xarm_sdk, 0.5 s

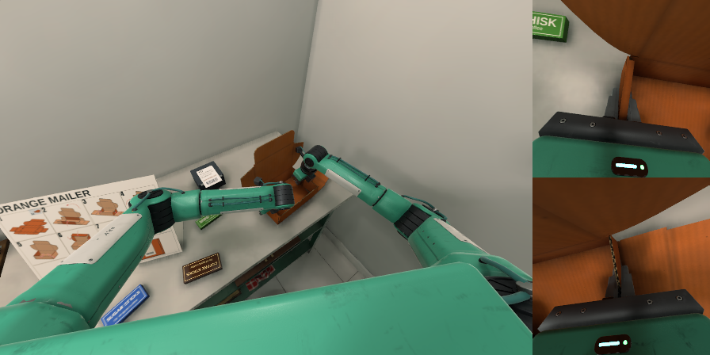R 648 -250 17, 24 12 -96, 46 -89 1, 2. L 541 -58 21, 44 28 -86, 52 -86 -1, 9. Base. Head -9 49. Camera 125 -12 673, 65 -10 -75, -15 -99 0
right.set_servo_cartesian([648.4, -250.4, 17.0, 179.6, -15.4, 27.7])
right.set_gripper_position(18)
left.set_servo_cartesian([540.6, -57.9, 21.3, -179.1, -31.1, 30.6])
left.set_gripper_position(73)
base.move(0.0, 0.0, 0.0)
head.move(-8.7, 48.6)

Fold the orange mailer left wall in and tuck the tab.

right.set_servo_cartesian([646.9, -249.3, 7.2, 179.5, -14.7, 28.3])
right.set_gripper_position(3)
left.set_servo_cartesian([543.5, -48.6, -4.3, -177.3, -37.0, 29.6])
left.set_gripper_position(60)
